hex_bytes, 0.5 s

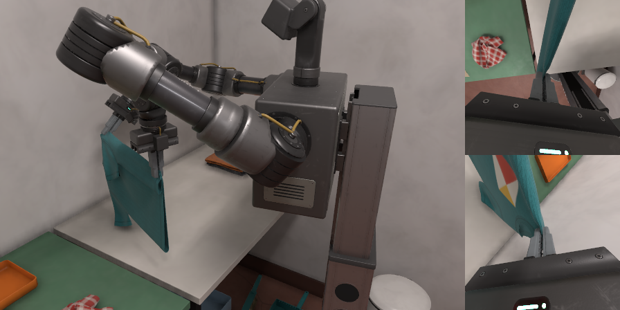R -417 452 1209, -56 71 -43, -56 -71 -43, 4. L -194 448 906, 0 100 0, 79 0 61, 4. Base. Camera 764, 0 40 92, 100 -1 0

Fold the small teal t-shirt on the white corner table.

8175637FE83A790864FD37ED8F29DC8098078A7FD1800800800
